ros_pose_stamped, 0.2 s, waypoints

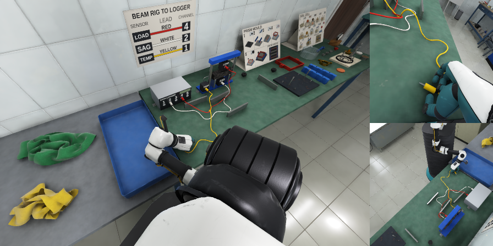R 279 -403 -5, 16 -16 -97, -73 -68 0, 15, tips 17 26 106, 17 69 107, 6 43 74, -10 40 66, -21 39 60. Base. Head -55 51. Camera 35 -65 703, 36 -51 -78, -82 -57 0
pose: {position: {x: 0.2789, y: -0.4033, z: -0.0046}, orientation: {x: 0.911, y: -0.395, z: 0.105, w: 0.045}}
gripper: {position: 0.0151}
thumb: {thumb_x: 0.0166, thumb_y: 0.0260, thumb_z: 0.1058}
index: {index_x: 0.0171, index_y: 0.0687, index_z: 0.1074}
middle: {middle_x: 0.0062, middle_y: 0.0435, middle_z: 0.0743}
ring: {ring_x: -0.0100, ring_y: 0.0399, ring_z: 0.0663}
little: {little_x: -0.0213, little_y: 0.0392, little_z: 0.0597}
base: {forward: 0.0000, left: 0.0000, turn_left: 0.000}
head: {pan: -0.959, tilt: 0.891}

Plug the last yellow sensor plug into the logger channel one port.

pose: {position: {x: 0.2792, y: -0.4033, z: -0.0068}, orientation: {x: 0.912, y: -0.395, z: 0.104, w: 0.044}}
gripper: {position: 0.0074}
thumb: {thumb_x: 0.0177, thumb_y: 0.0330, thumb_z: 0.1063}
index: {index_x: 0.0181, index_y: 0.0627, index_z: 0.1069}
middle: {middle_x: 0.0062, middle_y: 0.0435, middle_z: 0.0745}
ring: {ring_x: -0.0101, ring_y: 0.0405, ring_z: 0.0661}
little: {little_x: -0.0214, little_y: 0.0396, little_z: 0.0592}
base: {forward: 0.0000, left: 0.0001, turn_left: 0.000}
head: {pan: -0.957, tilt: 0.891}
